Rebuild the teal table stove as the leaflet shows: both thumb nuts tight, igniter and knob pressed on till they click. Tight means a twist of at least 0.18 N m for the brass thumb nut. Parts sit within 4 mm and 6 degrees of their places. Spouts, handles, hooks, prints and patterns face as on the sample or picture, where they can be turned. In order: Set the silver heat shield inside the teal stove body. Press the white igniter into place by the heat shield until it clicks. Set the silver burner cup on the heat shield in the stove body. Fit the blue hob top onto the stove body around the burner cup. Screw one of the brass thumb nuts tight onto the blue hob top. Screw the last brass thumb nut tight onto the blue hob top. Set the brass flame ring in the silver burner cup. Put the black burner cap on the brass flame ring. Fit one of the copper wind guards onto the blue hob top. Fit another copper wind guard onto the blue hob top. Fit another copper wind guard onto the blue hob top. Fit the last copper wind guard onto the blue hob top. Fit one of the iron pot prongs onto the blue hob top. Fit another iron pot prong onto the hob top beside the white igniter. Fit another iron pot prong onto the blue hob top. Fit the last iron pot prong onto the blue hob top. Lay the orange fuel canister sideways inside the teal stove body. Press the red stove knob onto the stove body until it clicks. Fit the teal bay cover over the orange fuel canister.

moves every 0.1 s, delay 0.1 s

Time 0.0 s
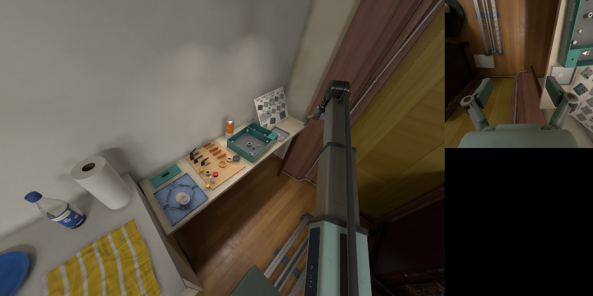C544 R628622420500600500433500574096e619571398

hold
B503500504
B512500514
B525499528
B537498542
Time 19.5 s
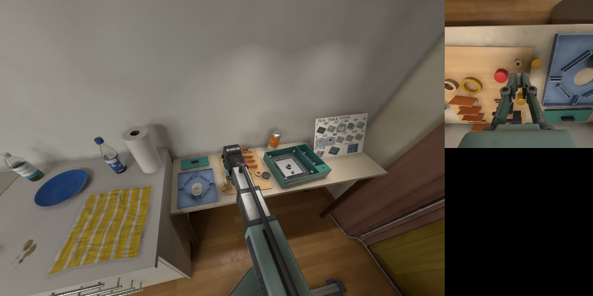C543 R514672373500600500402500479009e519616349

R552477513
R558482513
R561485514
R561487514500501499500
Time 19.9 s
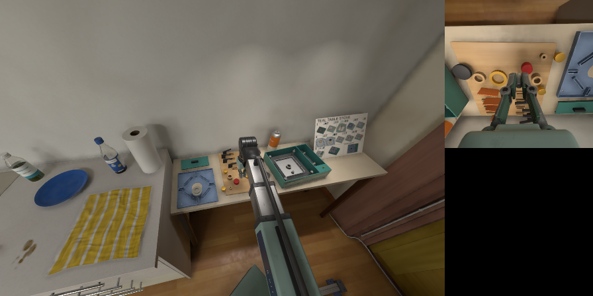C544 R533665377499600500402499479009e536610353

R561489514
R561490514
R562491514
R562491514
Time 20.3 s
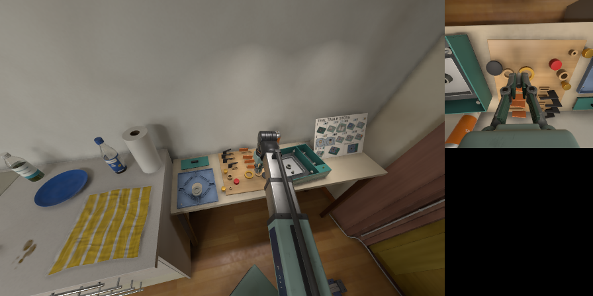C543 R555661383500600500402500480009e554607358

R562491514
R561492514
R562494514500501500500
R562497515
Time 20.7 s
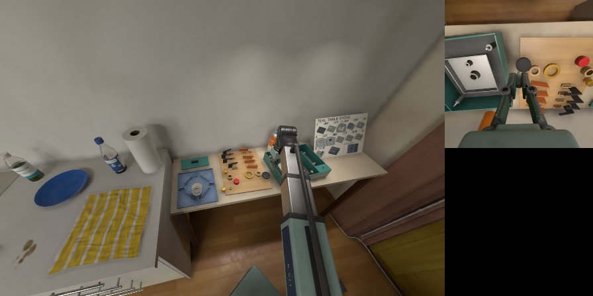C543 R578658388500600500402500480009e573604364

R562500514
R561506514
R558513513
R549523511
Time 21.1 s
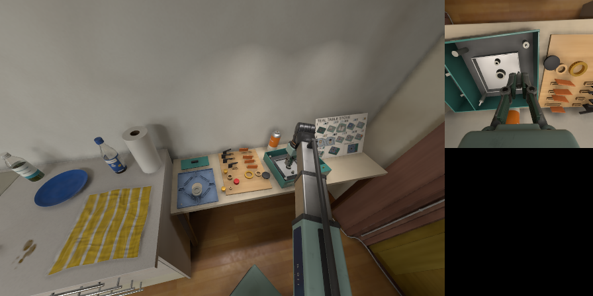C543 R600660393499600500402499480009e593606369

R539531509
R524533506
R513529503
R505519501
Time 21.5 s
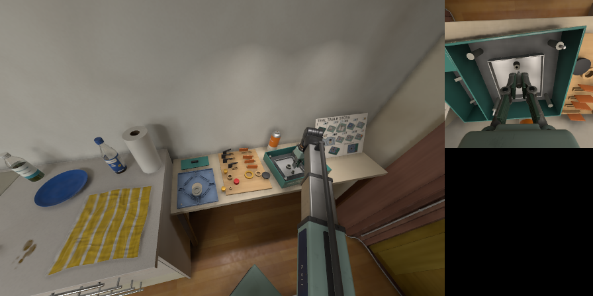C544 R610671395499600500402499480009e602615372

hold
hold
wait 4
R499501500
R499502499501500499500
